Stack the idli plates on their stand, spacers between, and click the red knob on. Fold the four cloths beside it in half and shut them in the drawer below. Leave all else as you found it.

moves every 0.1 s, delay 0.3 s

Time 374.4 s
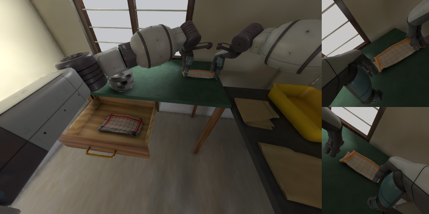C546 R589585413497600501512499599050t521523654i530593655m506593655e640527282 L540585417502600500488501401049t521477653i530407654m506407654e433546335 E507546

R510513528 L511513527
R506512520 L505511520
R503508513 L502508514
R501503506
R500501501 L500501502
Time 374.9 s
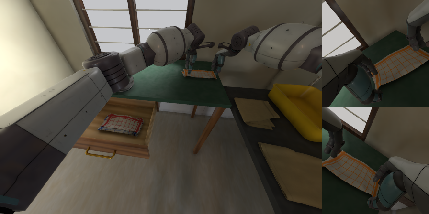C546 R597590430497600500511500599050t521523654i530593655m506593655e630531292 L549590434503600500488500401049t521477653i530407654m506407654e454545335 E507546

hold
hold
R500502500500501500500 L500502500500501500500
R500504499 L500503500
R499506497500502500500 L501506500500502500500
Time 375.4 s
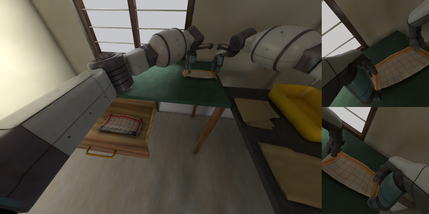C546 R598591432497600501511499599050t521523654i530593655m506593655e628533295 L550592437503600501489501401049t521477653i530407654m506407654e457546335 E507546

R500508496501502500500 L501508500
R500509496501503500500 L501510500500503499500
R500510496500503500500 L501510500501503499500
R499510497500503500500 L501511500501503500500
R499510497 L502510500500503500500
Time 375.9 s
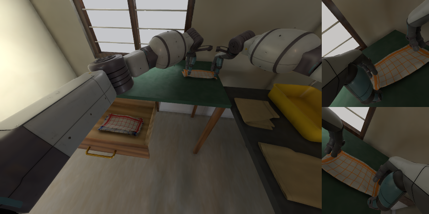C546 R598594431498600502514498599050t521523654i530593655m506593655e629533294 L550595437503600501486501401049t521477653i530407654m506407654e457548335 E507546

R499510497500501501500 L501510500e500502500
R500510498 L501510500e499502499
R500509499500501500500 L500509500
R500508500 L500507500
R499507500 L500506500
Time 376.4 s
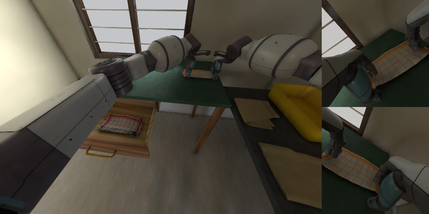C546 R598600429497600502518498598050t521523654i530593655m506593655e630535293 L550600437504600501481502402049t521477653i530407654m506407654e456551335 E507546

R500504500 L500504500
L500502500
R500501499
hold
hold
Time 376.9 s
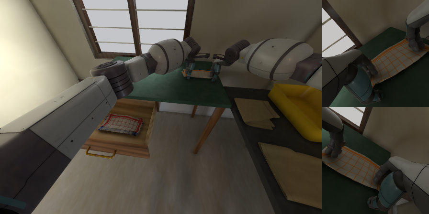C546 R598603429497600502519498598049t521523654i530593655m506593655e630537293 L551604437504600501481502402049t521477653i530407654m506407654e457552334 E507546

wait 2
L500501500
L500502500
R500502500 L500502500
Rt500499499 L500502500
L500502500
hold
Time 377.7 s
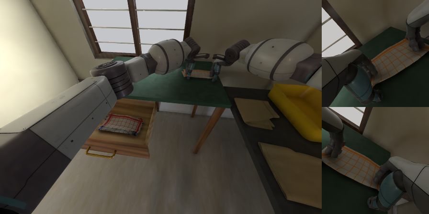C546 R598603429497600502519498598050t521523654i530593655m506594655e630537293 L551604437504600501481502402049t521477653i530407654m506407654e457553334 E507546

Rm500499499 L500502501
Rt500500501
Lt500501500
hold
Rt500502500i500497500m500499501 Lt500496500i500501500m500502500
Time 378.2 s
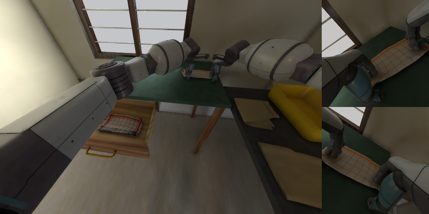C546 R598603429497600503519498598050t521522653i530593655m506593654e630537293 L551604437504600501481502402049t521477653i530407654m506407654e457553335 E507546

Rt500505500i500494500m500496501 L500502500500500500500t500495500i500504500m500504500
Ri500494500 L500502501499500500500m500504500
R500502501499500500500t500505500i500494500m500495500 L500502501t500495500i500504500m500504500
Rt500505500i500494500m500494500 Li500503500m500504500
Rt500505500i500494500 Lt500496500i500503500m500504500
Rt500505500i500494500m500495500 Lt500495500i500503501m500504501
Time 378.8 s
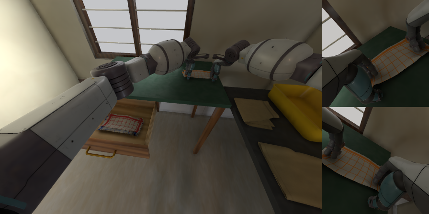C546 R598603429497600502519498598043t521526653i530588655m506591655e630537293 L551604437504600500481501402044t521475653i530410654m506410654e457553335 E507546

Rt500505500i500494500m500494500 Lt500495500i500503501m500504501
Rt500505500i500493500 Lt500494500i500504500m500505500
Rt500505500i500493500m500495500 Lt500495500i500506500m500506500
Rt500506500i500493500m500495500 Lt500495500i500506500m500506500
Rt500505500i500492499m500495500 Lt500495500i500506500m500506500
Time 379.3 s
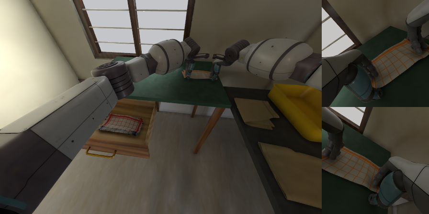C546 R598603429497600502519499598028t521533654i530579655m506584655e629537294 L551604437504600500481501402034t521470653i530415655m506416655e457553335 E507546

R501502500t500506500i500492499m500494500 L500502501t500494500i500506500m500506500
Rt500506500i500492500m500494500 Lt500494500i500506500m500506500
Rt500506500i500494500m500495500 Lt500493500i500506500m500506500
Rt500507499i500494499m500494500 Lt500494500i500507500m500506500
Rt500506500m500494500 Lt500493499i500507499m500506499
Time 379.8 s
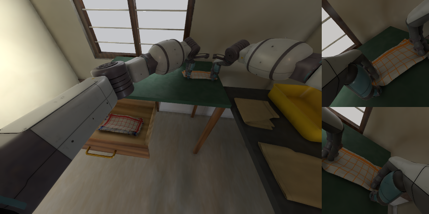C546 R598603429497600502519499598011t522541654i530568655m506576655e629537293 L551604437504600500481501402019t521463654i529424655m506424655e457553335 E507546

Rt500507499m500494500 L500502500t500493499i500508499m500506499
Rt500508499m500494500 Lt500493499i500508499m500506499
R500502501t500504499m500494500 Lt500493500m500506500
Rt500506498i500496498m500498499 Lt499499499i500505499m500505500
R500502500t500510497i500493498m500498498 Lt500495498m500501499
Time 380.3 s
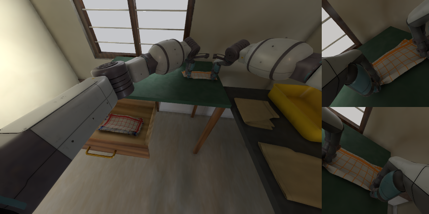C546 R598603429497600501519499598000t522547654i530563655m506567655e629537293 L551604437504600500481501402003t522456654i529433655m506432655e457553335 E507546

Rt501513496i499491497m500497498 L500502500t500489497i500508497m500503498
Rt501513496 Lt501486496i500509497m501503498
hold
hold
Lm500503499
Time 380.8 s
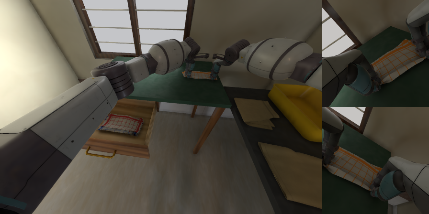C546 R598603429497600501519499598000t521549654i530563655m506564654e629537293 L551604437504600500481501402000t522454654i530436655m505437654e457553334 E507546

hold
Rt502516495i500490496m501497498 Lt501484495i499511496m500504498
Rt503523492i499485494m501495497 Lt502477492i498515494m500506497
Rt503525491i499484493m501494497 Lt502475491i498517493m500507497
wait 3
Lt502475491
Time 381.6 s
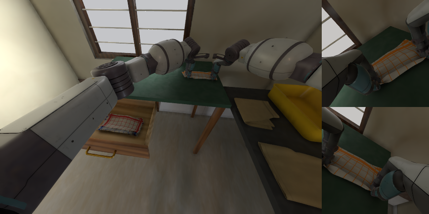C546 R598603429497600501519499598000t521550654i531562655m506563654e629537294 L551604437504600500481501402000t521453654i530436655m505439654e457553335 E507546

R501500501 L500500501
R501497501501500500500 L500497501501500500500
R500493501502500500500 L500493501502500500500
R500486501503500500500 L500487500503500500500
R499481501504499499500 L501481500503500499500
R499479502504499499500 L501478501504499499500
R500478503504499499500 L501477502504499499500
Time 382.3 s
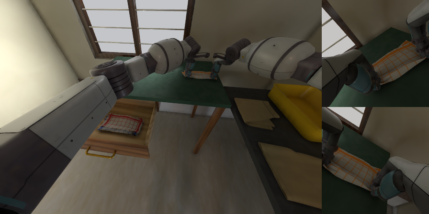C546 R598601429497600503519497598000t521551654i532562655m506563654e630536293 L550602437504600502481503402000t522452654i530435656m505439654e457552334 E507546

R501478505503499500500 L501477502503499500500
R501478504503499500500 L500477502503499500500e497487501
R499479503503499500500 L499477501503498499500e496487502
R498478501503498499500 L497478499503498499500e492490501
R495478497503498499500 L495479495503499500500
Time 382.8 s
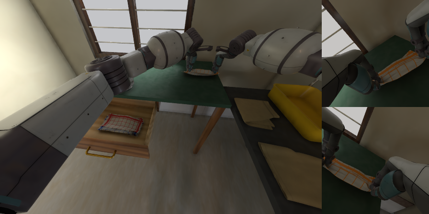C546 R598589431498599510517491598000t521551654i532562655m506563654e632533291 L551590438505600509483509402000t522452654i530435656m505439654e454548335 E507546

R493479494503499500500 L493480492502499500500
R492482491502499500500 L492482489
R491484488 L490484488501499500500
R490485486 L489486486
R489486486501500500500 L488486485501500500500
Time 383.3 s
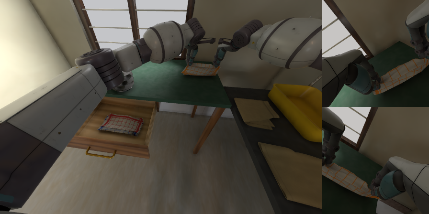C546 R595578430498599515514485598000t521551654i532562655m506563654e634529289 L549579436506599514486515402000t521452654i530435656m505439654e449543336 E507546

R489487486 L489486485e480493500
R489488486501499500500 L489487486500499500500
R490488488 L491489487500499500500
R493491490e504492494 L492492489500500500500
R495494493 L494494493
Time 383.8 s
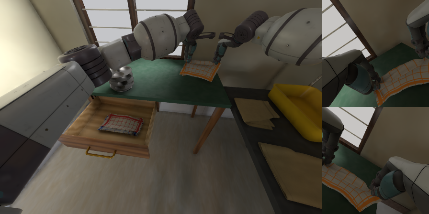C546 R590570423499599517514483598000t521551654i532562655m506563654e637525285 L543571429506598516486517402000t521452654i530435656m505439654e439541336 E507546

R497496496500500500500 L496496496500500500500
hold
hold
R500500500
L500500500
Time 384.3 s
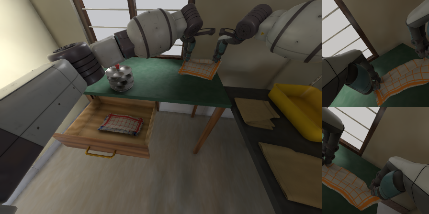C546 R586566419499598518513482598000t521551654i532562655m506563654e639522282 L539566424506598517487518403000t521452654i530435656m505439654e433539336 E507546

hold
hold
hold
hold
hold
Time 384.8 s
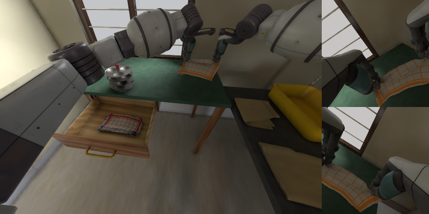C546 R586566419499598518513483598000t521551654i532562655m506563654e639522282 L539567424506598517487518402000t521452654i530435656m505439654e433539336 E507546

hold
R500501501502500499500 L499500501502500500500
R499502502505500499500 L499501501505500499500
R498503503509499499500 L498503503509499499500
R497503504512499499500 L497504504512499499500
R497504504514499499500 L496505503514499498500e484508497
R496507503515499498500 L496507502514499498500
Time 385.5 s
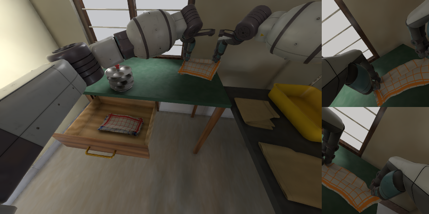C546 R586566419499598521513479597000t521551654i532562655m506563654e640523282 L539567425506598520487521403000t521452654i530435656m505439654e431540335 E507546

R495509500513499498500 L495509499513500498500
R494513495511500499500 L495513494510500499500i498519492
R495514491508500500500 L494514490507500499500
R495515487505500500500 L495515488504500499500
R495514486503500500500 L495516486503500500500
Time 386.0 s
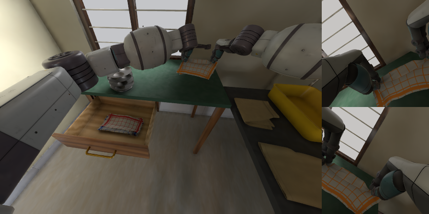C546 R584569422502590543510457590000t521551654i532562655m506563654e644530278 L537570427509590543489544411000t521452654i530435656m505439654e424546334 E507546

R496515486502500500500 L495515486503500500500e490508497
R496516486502500500500 L496515486
R496515486 L497514486501500500500
R498514485 L497514486
R499513485499500500500 L497514486499500500500
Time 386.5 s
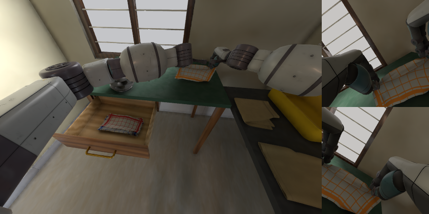C546 R582576416502586552510448585000t521551654i532562655m506563654e647538273 L535577421510585551490552415000t520452654i527434656m505439654e418552332 E507546

R498514485 L498514485498500500500
R498514485498500500500e504501493 L498513485e496504498
R498514485e505500492 L498514485498500501500
R499513485498500500500 L498514485
R498513485497500500500 L498514485497500500500
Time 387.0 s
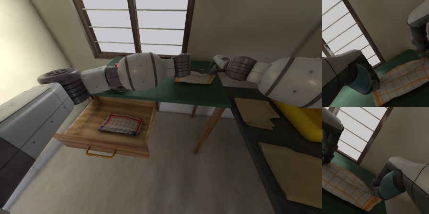C546 R580584408502585552510448585000t521551654i532562655m506563654e650542269 L533584413510585551490552415000t520452654i527434656m505439654e414557330 E507546

R498513485496500500500 L498513485496499500500
R498512485496500500500 L498511486495499501500
R499512485495500501500 L498512485495500501500
R499512485495500501500 L498512485495500501500e497501499
R498512485495500501500 L498512485495500501500e497500499
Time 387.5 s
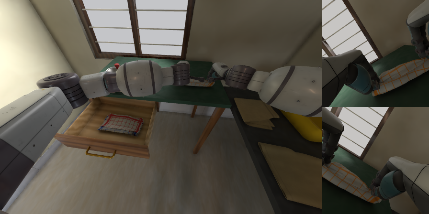C546 R579591400502588548510452587000t521551654i532562655m506563654e652543265 L532592404509587548490548413000t520452654i527434656m505439654e412561329 E507546

R498511487495500500500 L499510487495500501500
R499509489496500500500 L499510489496500501500
R500506492497500500500 L499507492497500500500
R500504495 L500504495498500500500
R500502498499500500500 L500502498
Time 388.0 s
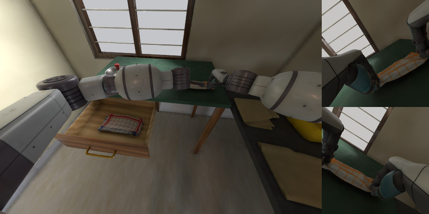C546 R578598391501591541511459591000t521551654i532562655m506563654e654544262 L531599396508591540490540409000t520452654i527434656m505439654e410563328 E507546

R500501499
L500500500
hold
Li502519493
L500499499t502490496i503507498m501494500
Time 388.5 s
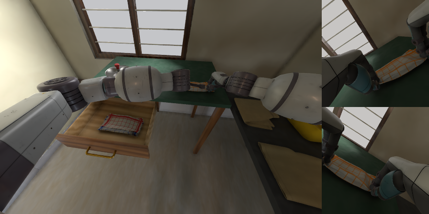C546 R578600389501593538511462592000t521551654i532562655m506563654e654544261 L531601394508593537490538408000t520452654i527434656m505439654e410564328 E507546

Lt501515500i502479502m500476502
L500498499t500533500i500464500m500462502
L500498499t500535500i500465498m500472500
L500498499t500521499m501482498
L499498498
L499497498499500500500t500502500m500496500
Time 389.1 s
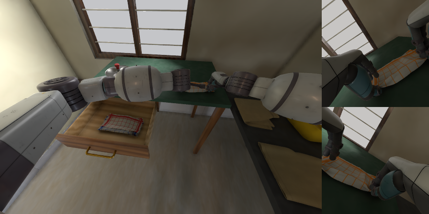C546 R578600389501593538511462592000t520551654i532562655m506563654e654544261 L531600393508593537490538408043t522473654i530409657m505409656e410564328 E507546

L500497498497500500500
L500495498495500501500
L500493497494500501500e502490503
L500492499493500501500e503487504
L500492501492500501500
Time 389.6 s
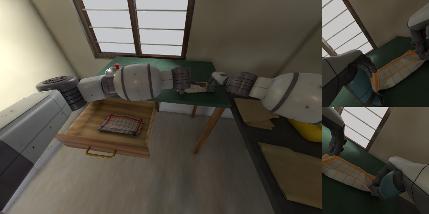C546 R578600389501593538511462592000t520551654i532562655m506563654e654544261 L531599392508594534490535407068t521487653i530397654m506398655e410563328 E507546

L500491503491500501500
L501491505492500501500
L501494506492500501500
L501496507492500501500
L501497509492500502500
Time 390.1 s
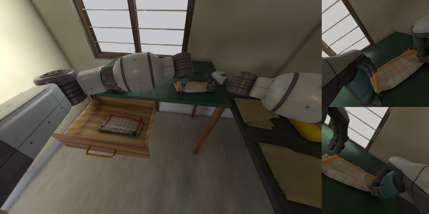C546 R578600389501593538511462592000t520551654i532562655m506563654e654544261 L531594392506598521489522403068t521486653i530397654m506398655e412558330 E507546

L501499509492500502500
L501500508493500502500
L501501507495500501500
L501501505496500501500
L501501504
